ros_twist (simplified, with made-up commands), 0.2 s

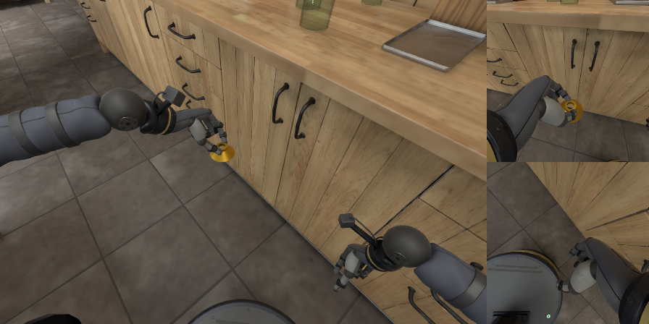R 293 -217 543, -48 39 -78, 73 -31 -61, 35, tips 15 12 124, 15 82 126, 6 44 74, -10 40 66, -21 39 60. L 501 101 779, -13 -56 -82, -97 22 0, 11, tips 17 -30 124, 16 -66 125, 6 -45 62, -10 -43 56, -22 -42 51. Base. Head 6 50. Camera 126 8 1177, 63 6 -77, 10 -100 0

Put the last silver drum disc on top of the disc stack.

right_twist: {linear: {x: 0.000, y: 0.000, z: 0.084}, angular: {x: 0.00, y: 0.00, z: 0.00}}
right_gripper: {position: 0.035}
right_thumb: {thumb_x: 0.000, thumb_y: 0.000, thumb_z: 0.000}
right_index: {index_x: 0.000, index_y: 0.000, index_z: 0.000}
right_middle: {middle_x: 0.000, middle_y: 0.000, middle_z: 0.000}
right_ring: {ring_x: 0.000, ring_y: 0.000, ring_z: 0.000}
right_little: {little_x: 0.000, little_y: 0.000, little_z: 0.000}
left_twist: {linear: {x: 0.001, y: 0.000, z: 0.084}, angular: {x: 0.00, y: 0.00, z: 0.00}}
left_gripper: {position: 0.000}
left_thumb: {thumb_x: 0.000, thumb_y: 0.000, thumb_z: 0.000}
left_index: {index_x: 0.000, index_y: 0.000, index_z: 0.000}
left_middle: {middle_x: 0.000, middle_y: 0.000, middle_z: 0.000}
left_ring: {ring_x: 0.000, ring_y: 0.000, ring_z: 0.000}
left_little: {little_x: 0.000, little_y: 0.000, little_z: 0.000}
cmd_vel: {linear: {x: 0.000, y: 0.000}, angular: {z: 0.00}}
head: {pan: 0.00, tilt: 0.00}
